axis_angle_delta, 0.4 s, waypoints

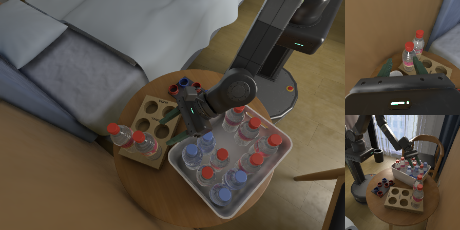R 799 -163 969, 66 -53 -53, -63 -78 -1, 57. Camera 899 -9 1450, -28 -32 -90, -54 83 -12

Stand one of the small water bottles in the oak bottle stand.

position: -6.9 13.0 -0.8; rotation: -0.07 -0.10 0.99 10.3
